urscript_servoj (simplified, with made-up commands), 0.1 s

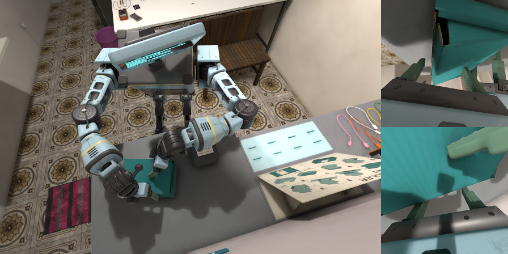R joints 133 6 -101 49 -70 74 41, 685 -26 57, 13 25 -96, -1 97 25, 80. L joints 130 28 -87 96 -78 62 -25, 551 -5 105, 14 -54 -83, 99 0 16, 91. Torso joints 320. Base. Camera 788 196 862, -49 -4 -87, -2 100 -4
right: servoj([2.3141, 0.1104, -1.7630, 0.8487, -1.2211, 1.2887, 0.7081])
right: rq_move(70)
left: servoj([2.2656, 0.4874, -1.5135, 1.6740, -1.3673, 1.0833, -0.4362])
left: rq_move(45)
set_torso([0.320])
set_base([0.000, 0.000, 0.0000])

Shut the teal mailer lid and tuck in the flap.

left: servoj([2.2570, 0.4846, -1.5256, 1.6676, -1.3422, 1.0847, -0.4394])
left: rq_move(44)
set_base([0.000, 0.000, 0.0001])
